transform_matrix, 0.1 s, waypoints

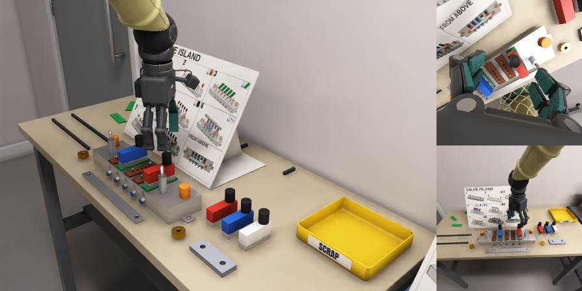R 677 -176 149, 0 0 -100, -64 -77 0, 88. Camera 322 -997 570, 47 76 -45, 85 -52 0
matrix: 0.765 -0.644 0.003 0.677 -0.644 -0.765 0.002 -0.176 0.001 -0.003 -1.000 0.149; gripper: 0.088

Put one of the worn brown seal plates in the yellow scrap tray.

matrix: 0.470 -0.883 0.000 0.656 -0.883 -0.470 0.000 -0.101 0.000 0.000 -1.000 0.151
